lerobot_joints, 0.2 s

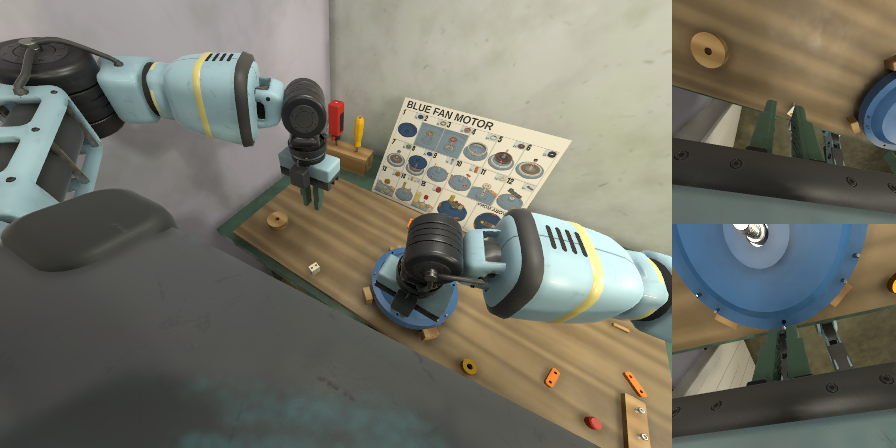R joints 95 14 -97 112 -101 85 -73, 327 4 103, -1 0 -100, -12 -99 0, 8. L joints 118 53 -108 112 96 -81 57, 432 260 188, 0 1 -100, -2 -100 -1, 18. Torso joints 494. Base. Camera 114 36 573, 57 29 -77, 46 -89 0
{"right_j1.pos": 95.0, "right_j2.pos": 13.7, "right_j3.pos": -96.9, "right_j4.pos": 112.5, "right_j5.pos": -100.6, "right_j6.pos": 85.0, "right_j7.pos": -73.2, "right_grip.pos": 7, "left_j1.pos": 117.9, "left_j2.pos": 52.5, "left_j3.pos": -108.1, "left_j4.pos": 112.1, "left_j5.pos": 95.6, "left_j6.pos": -81.2, "left_j7.pos": 56.6, "left_grip.pos": 16, "t1.pos": 493.5, "forward.pos": 0.0, "left.pos": 0.0, "turn_left.pos": 0.0}

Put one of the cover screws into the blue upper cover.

{"right_j1.pos": 94.8, "right_j2.pos": 13.8, "right_j3.pos": -97.1, "right_j4.pos": 112.3, "right_j5.pos": -100.9, "right_j6.pos": 84.8, "right_j7.pos": -73.4, "right_grip.pos": 0, "left_j1.pos": 117.9, "left_j2.pos": 52.5, "left_j3.pos": -108.1, "left_j4.pos": 112.1, "left_j5.pos": 95.6, "left_j6.pos": -81.2, "left_j7.pos": 56.5, "left_grip.pos": 16, "t1.pos": 493.5, "forward.pos": 0.0, "left.pos": 0.0, "turn_left.pos": 0.0}
